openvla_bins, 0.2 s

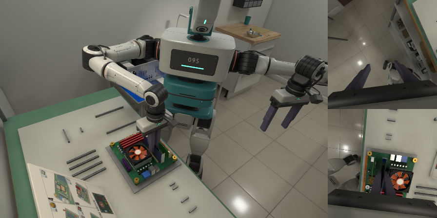R -42 158 786, -7 78 62, -80 33 -50, 10. L 442 68 770, -7 78 62, -97 9 -22, 90. Base. Camera 703, 7 -78 -63

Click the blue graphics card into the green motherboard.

128 128 128 128 128 128 49 128 128 128 128 128 128 178 128 128 128
